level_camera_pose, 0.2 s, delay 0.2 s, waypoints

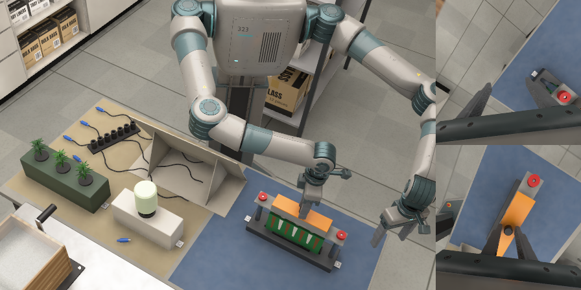R 361 1215 836, 0 100 0, -17 0 -99, 34. L 630 1246 759, 0 100 0, -96 0 -28, 90. Base. Camera 1414, 5 74 67, 100 -7 0
R590804459500600500483500401034 L657812440500600500404500472090 B500500500

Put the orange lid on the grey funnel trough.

R589796459500600500483500401034 L658812440501600500404501471090
